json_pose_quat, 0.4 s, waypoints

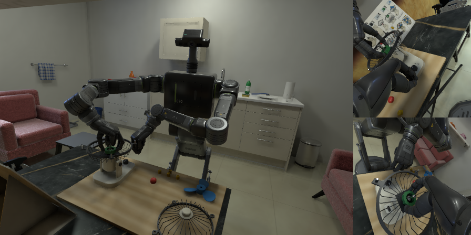R 484 -221 910, -1 0 -100, -50 87 0, 41, tips 15 18 124, 24 75 125, 6 75 125, -10 43 56, -22 41 51. L 331 -170 837, 0 0 -100, -81 59 0, 0, tips 15 -42 124, 24 -50 125, 7 -51 125, -10 -42 60, -22 -40 55. Base. Camera 1086 239 1267, -92 -27 -28, -30 95 6
{"right": {"position": [0.484, -0.221, 0.910], "rotation": [0.003, 0.258, -0.966, 0.000], "gripper": 0.041, "thumb": [0.015, 0.018, 0.124], "index": [0.024, 0.075, 0.125], "middle": [0.006, 0.075, 0.125], "ring": [-0.010, 0.043, 0.056], "little": [-0.022, 0.041, 0.051]}, "left": {"position": [0.331, -0.170, 0.837], "rotation": [0.000, 0.454, -0.891, 0.002], "gripper": 0.000, "thumb": [0.015, -0.042, 0.124], "index": [0.024, -0.050, 0.125], "middle": [0.007, -0.051, 0.125], "ring": [-0.010, -0.042, 0.060], "little": [-0.022, -0.040, 0.055]}, "base": [0.000, 0.000, 0.000]}

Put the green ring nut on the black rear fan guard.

{"right": {"position": [0.484, -0.221, 0.906], "gripper": 0.027, "thumb": [0.015, 0.032, 0.122], "index": [0.023, 0.067, 0.124], "middle": [0.006, 0.069, 0.124], "ring": [-0.011, 0.043, 0.056], "little": [-0.021, 0.040, 0.053]}, "left": {"rotation": [-0.002, 0.448, -0.894, 0.002], "thumb": [0.016, -0.045, 0.123], "index": [0.023, -0.047, 0.124], "middle": [0.006, -0.049, 0.124], "little": [-0.021, -0.040, 0.055]}}
